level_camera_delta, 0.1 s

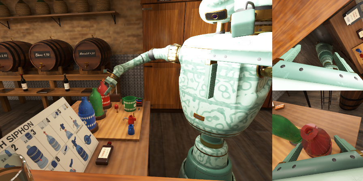R -265 388 1124, -62 71 -35, -49 0 87, 108. L 190 122 274, 0 100 0, -56 0 83, 110. Base. Camera 531, -1 33 95, 100 4 0

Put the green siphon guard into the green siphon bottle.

R504452499 L500500500 B500500500
